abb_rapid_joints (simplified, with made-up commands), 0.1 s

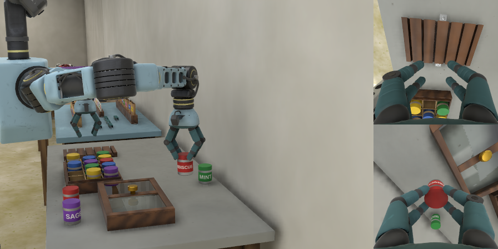R joints 119 70 -120 111 97 -85 -97, 437 -328 151, 1 -2 -100, -70 71 -2, 24, tips 19 -19 130, 19 21 130, -19 22 131, -19 -21 130. L joints 120 91 -124 133 -94 87 34, 338 327 106, 0 -1 -100, 99 -14 0, 43, tips 19 29 131, 19 -30 131, -19 -29 131, -19 29 131. Torso joints 682. Base. Camera -191 -1530 502, 46 87 -19, 88 -47 -1
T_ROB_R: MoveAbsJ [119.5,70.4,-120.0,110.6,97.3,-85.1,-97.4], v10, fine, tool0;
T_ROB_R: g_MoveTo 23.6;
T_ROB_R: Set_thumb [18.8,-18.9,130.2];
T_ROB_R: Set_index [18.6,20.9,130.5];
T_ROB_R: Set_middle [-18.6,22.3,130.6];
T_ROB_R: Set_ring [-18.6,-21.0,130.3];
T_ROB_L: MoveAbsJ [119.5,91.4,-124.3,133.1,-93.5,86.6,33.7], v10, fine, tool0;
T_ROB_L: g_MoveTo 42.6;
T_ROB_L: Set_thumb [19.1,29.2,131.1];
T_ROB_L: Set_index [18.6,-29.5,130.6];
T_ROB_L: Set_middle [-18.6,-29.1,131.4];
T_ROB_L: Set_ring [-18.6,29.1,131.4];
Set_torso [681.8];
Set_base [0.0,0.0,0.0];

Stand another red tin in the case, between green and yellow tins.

T_ROB_R: MoveAbsJ [118.0,64.0,-117.7,118.9,99.3,-82.8,-88.5], v400, fine, tool0;
T_ROB_R: g_MoveTo 8.6;
T_ROB_R: Set_thumb [18.1,-7.8,126.4];
T_ROB_R: Set_index [18.6,3.1,124.4];
T_ROB_R: Set_middle [-18.6,3.3,123.7];
T_ROB_R: Set_ring [-18.6,-3.6,123.6];
T_ROB_L: MoveAbsJ [119.4,91.7,-124.3,132.8,-94.0,86.9,33.3], v40, fine, tool0;
T_ROB_L: g_MoveTo 42.7;
T_ROB_L: Set_thumb [19.0,29.2,131.1];
T_ROB_L: Set_index [18.6,-29.8,130.6];
T_ROB_L: Set_middle [-18.6,-29.0,131.4];
T_ROB_L: Set_ring [-18.6,28.8,131.3];
